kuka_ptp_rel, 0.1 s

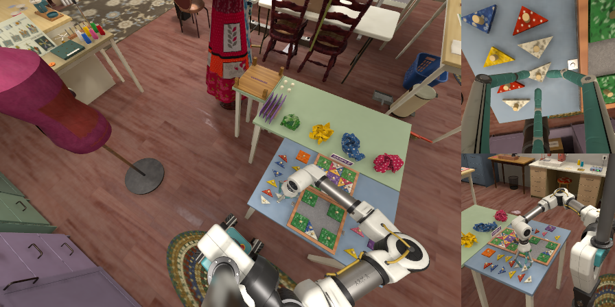R joints 98 28 -109 106 -91 73 18, 450 -22 42, 0 0 -100, -52 -86 0, 38, tips 0 -26 199, 22 13 200, -22 12 200. Torso joints 328. Base. Camera 89 38 1035, 33 32 -89, 68 -73 -1

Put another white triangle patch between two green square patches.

PTP_REL {A1 -0.29, A2 -0.06, A3 -0.16, A4 -0.17, A5 -0.28, A6 -0.23, A7 -0.03}
GRIP(35.1)
SET_thumb({thumb_x 0.0, thumb_y 2.5, thumb_z 0.0})
SET_index({index_x -2.5, index_y -1.6, index_z 0.0})
SET_middle({middle_x 2.6, middle_y -1.5, middle_z 0.0})
